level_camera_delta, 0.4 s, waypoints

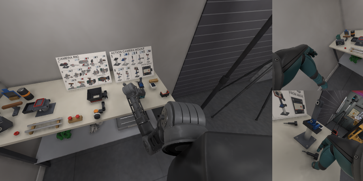R 23 702 586, -7 99 11, 87 1 49, 26, tips 15 18 124, 15 76 125, 6 43 74, -10 40 66. L -476 295 -128, -12 98 16, 98 14 -12, 96, tips 15 12 123, 21 -106 124, 4 -106 125, -13 -107 122. Base. Head -86 46. Camera 1570, 0 72 69, 100 0 0

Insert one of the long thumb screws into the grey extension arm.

R500503501500500500499t500500500i500499500m500500500r500501500 L500500500 B500500500 E501500
